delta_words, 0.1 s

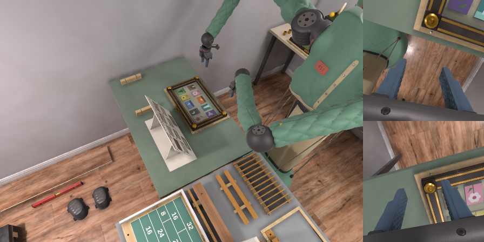R 182 1101 1273, 0 100 0, 42 0 -91, 50. L 363 1100 923, 0 100 0, -53 0 85, 50. Base. Camera 1267, 0 83 56, 100 -1 0

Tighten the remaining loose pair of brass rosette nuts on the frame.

R right 1 up 1 away 1 L right 1 tipaway 0 B500500500
